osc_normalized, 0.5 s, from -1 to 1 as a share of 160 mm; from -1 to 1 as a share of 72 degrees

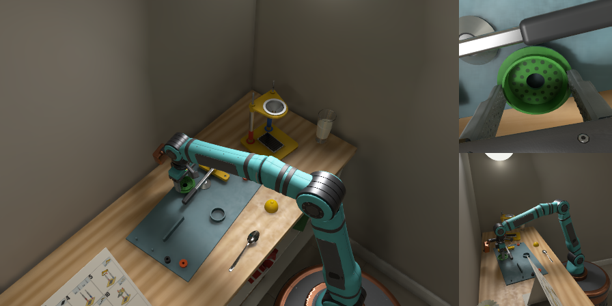R 712 358 45, 0 0 -100, -45 89 0, 70. Base. Camera -181 640 1347, 56 -31 -77, -49 -87 0

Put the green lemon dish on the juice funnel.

[-0.049, -0.216, 0.415, 0.006, -0.018, -0.024, -0.05, 0.000, 0.000, 0.000]
